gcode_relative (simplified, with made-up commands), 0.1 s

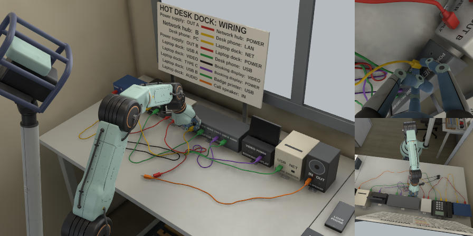R 629 118 44, 41 -1 -91, 91 0 41, 27, tips 0 29 102, 16 14 150, -9 10 147. Base. Camera -504 -883 1179, 59 56 -58, 65 -76 -7

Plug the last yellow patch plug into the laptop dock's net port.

G91 G1 X0.2 Y1.2 Z0.0 A0.0 B0.0 C-1.8 S11.9
